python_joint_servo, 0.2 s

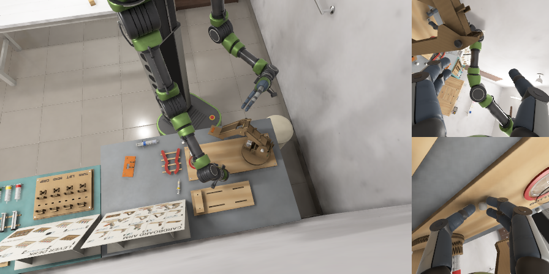R joints 26 20 53 38 -66 136, 521 -335 832, -26 35 -90, -95 -25 18, 19, tips 0 -17 145, 12 19 147, -12 18 146. L joints -8 3 84 123 -75 94, 493 -68 1132, 0 -99 -14, 25 -14 96, 106, tips 0 62 146, 12 -61 147, -12 -61 147. Torso joints 780. Base. Camera 657 -621 2096, -22 29 -93, 81 58 -1
right.servo_j([0.454, 0.348, 0.926, 0.670, -1.149, 2.378])
right.gripper.move(0.019)
right.move_thumb(0.000, -0.017, 0.145)
right.move_index(0.012, 0.019, 0.147)
right.move_middle(-0.012, 0.018, 0.146)
left.servo_j([-0.146, 0.053, 1.471, 2.141, -1.308, 1.648])
left.gripper.move(0.106)
left.move_thumb(0.000, 0.062, 0.146)
left.move_index(0.012, -0.061, 0.147)
left.move_middle(-0.012, -0.061, 0.147)
torso.move(0.780)
base.move(0.000, 0.000, 0.000)

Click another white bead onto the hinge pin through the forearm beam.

right.servo_j([0.453, 0.353, 0.911, 0.666, -1.149, 2.378])
right.gripper.move(0.024)
right.move_thumb(0.000, -0.024, 0.147)
left.servo_j([-0.146, 0.055, 1.471, 2.141, -1.308, 1.649])
